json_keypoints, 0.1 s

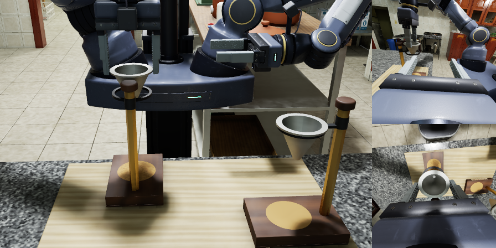R 442 -84 1042, 0 0 -100, 0 100 0, 79. L 333 96 1042, 0 -100 0, -100 0 0, 86. Base. Camera 1166 -36 1271, -90 7 -43, 7 100 1
{"right": {"points": [441.5, -84.2, 1162.4, 441.8, -133.7, 1042.4, 441.3, -34.7, 1042.4]}, "left": {"points": [332.4, 215.6, 1042.0, 280.0, 95.4, 1042.2, 386.0, 95.9, 1041.9]}, "base": [0.0, 0.0, 0.000]}

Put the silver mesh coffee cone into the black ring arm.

{"right": {"points": [441.7, -84.3, 1134.7, 441.9, -131.0, 1014.8, 441.4, -38.0, 1014.6]}, "left": {"points": [332.5, 215.7, 1041.7, 280.0, 95.5, 1042.0, 386.1, 95.9, 1041.8]}, "base": [0.1, -0.2, 0.000]}
